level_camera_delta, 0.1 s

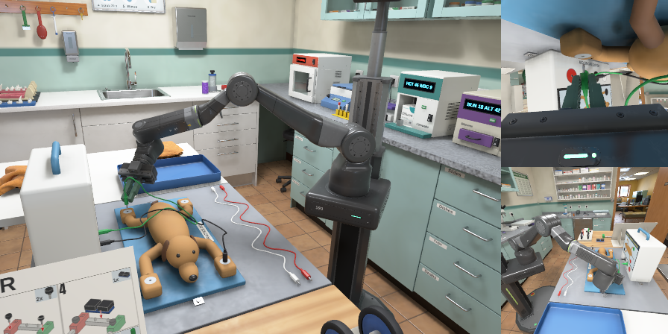R -372 499 1023, -14 51 -85, 99 0 -17, 11. Base. Camera 583, 1 35 94, 100 -2 0

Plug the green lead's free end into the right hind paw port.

R500505500500500500489 B500500500
